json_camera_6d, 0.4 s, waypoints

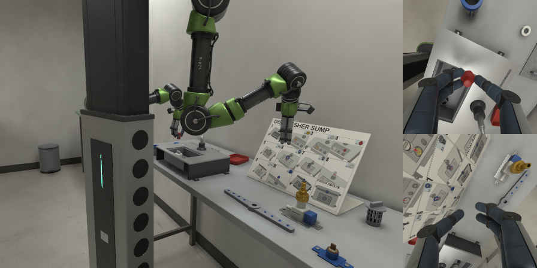R 316 19 948, -3 98 19, -39 17 -91, 20, tips 0 -19 146, 12 18 147, -12 18 147. L -117 2 1348, -9 96 28, 60 -17 78, 18, tips 0 16 146, 12 -19 147, -12 -18 146. Base. Camera 413, 4 -98 -19
{"right": {"position": [0.316, 0.019, 0.948], "rotation": [0.922, 0.105, -0.373, -0.386, 0.167, -0.907], "gripper": 0.020, "thumb": [0.000, -0.019, 0.146], "index": [0.012, 0.018, 0.147], "middle": [-0.012, 0.018, 0.147]}, "left": {"position": [-0.117, 0.002, 1.348], "rotation": [-0.796, -0.237, 0.557, 0.598, -0.172, 0.782], "gripper": 0.018, "thumb": [0.000, 0.016, 0.146], "index": [0.012, -0.019, 0.147], "middle": [-0.012, -0.018, 0.146]}, "base": [0.000, 0.000, 0.000]}

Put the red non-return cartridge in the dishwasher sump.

{"right": {"position": [0.315, 0.018, 0.948], "rotation": [0.922, 0.105, -0.373, -0.386, 0.167, -0.907], "gripper": 0.020, "thumb": [0.000, -0.019, 0.146], "index": [0.012, 0.018, 0.147], "middle": [-0.012, 0.018, 0.147]}, "left": {"position": [-0.069, 0.029, 1.233], "rotation": [-0.535, -0.200, 0.821, 0.843, -0.070, 0.533], "gripper": 0.003, "thumb": [0.000, 0.009, 0.143], "index": [0.012, -0.012, 0.145], "middle": [-0.012, -0.013, 0.145]}, "base": [0.000, 0.000, 0.000]}
